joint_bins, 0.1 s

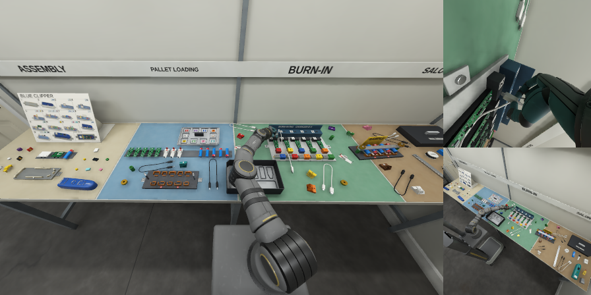R joints -25 92 -74 56 11 18 9, 701 -196 62, 4 -88 -47, 100 1 7, 0, tips 15 29 91, 16 46 92, 6 38 53. Torso joints 548. Base. Head 0 48. Camera 19 159 698, 67 0 -74, 0 -100 0

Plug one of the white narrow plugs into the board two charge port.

128 129 128 127 128 128 129 0 128 128 128 128 128 128 128 128 128 128 128 128 128 128 128
